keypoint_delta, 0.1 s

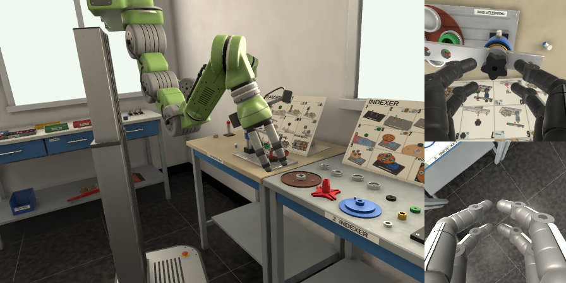R 121 216 590, 33 93 -14, -14 -10 -98, 4, tips 18 -10 147, 18 10 147, -18 10 147, -18 -10 147. L 175 257 1372, 3 100 2, -51 0 86, 48, tips 18 32 147, 18 -32 146, -18 -32 146, -18 31 147. Base. Camera 455, -2 26 97, 100 8 0

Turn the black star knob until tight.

R500500500500500495501501504t500500500i500500499m500500499r500500500 L500505498514499500491500499t500500500i500500500m500500500r500499499 B500500500
